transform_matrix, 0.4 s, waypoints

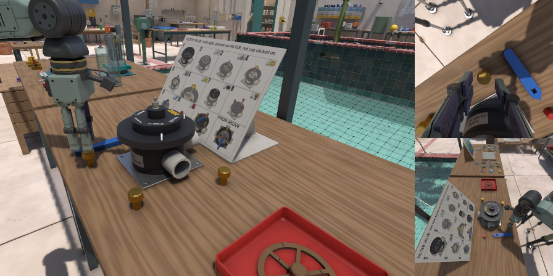R 491 88 73, 0 0 -100, 56 83 0, 37. Camera 395 -466 331, 56 69 -45, 79 -62 3
matrix: -0.828 0.561 0.001 0.491 0.561 0.828 -0.004 0.088 -0.002 -0.003 -1.000 0.073; gripper: 0.037

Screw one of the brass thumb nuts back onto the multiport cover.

matrix: -0.823 0.568 0.000 0.491 0.568 0.823 0.001 0.088 0.000 0.001 -1.000 0.048
